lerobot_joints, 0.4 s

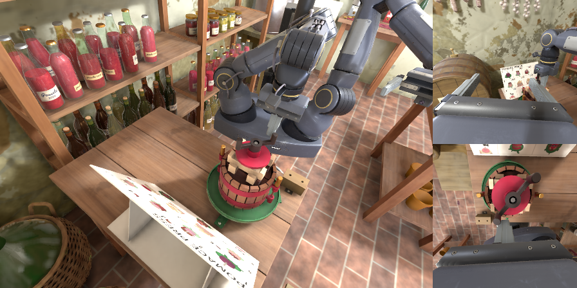R joints -89 69 -100 90 48 97 2, 374 10 1045, 0 -1 -100, -18 -98 1, 0. L joints 38 -29 -9 124 71 76 63, 331 279 1200, 82 -57 -7, -57 -81 -14, 110. Torso joints 456. Base. Camera 850 -16 1439, -67 -18 -72, -33 94 7
{"right_j1.pos": -88.7, "right_j2.pos": 69.1, "right_j3.pos": -100.3, "right_j4.pos": 89.9, "right_j5.pos": 48.0, "right_j6.pos": 97.4, "right_j7.pos": 2.4, "right_grip.pos": 0, "left_j1.pos": 37.5, "left_j2.pos": -29.5, "left_j3.pos": -9.2, "left_j4.pos": 124.3, "left_j5.pos": 71.2, "left_j6.pos": 76.1, "left_j7.pos": 63.1, "left_grip.pos": 100, "t1.pos": 456.0, "forward.pos": 0.0, "left.pos": 0.0, "turn_left.pos": 0.0}

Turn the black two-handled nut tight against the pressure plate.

{"right_j1.pos": -84.1, "right_j2.pos": 70.0, "right_j3.pos": -97.1, "right_j4.pos": 82.4, "right_j5.pos": 49.9, "right_j6.pos": 98.3, "right_j7.pos": 6.0, "right_grip.pos": 0, "left_j1.pos": 37.5, "left_j2.pos": -29.5, "left_j3.pos": -9.2, "left_j4.pos": 124.3, "left_j5.pos": 71.2, "left_j6.pos": 76.1, "left_j7.pos": 63.1, "left_grip.pos": 100, "t1.pos": 456.0, "forward.pos": 0.0, "left.pos": 0.0, "turn_left.pos": 0.0}
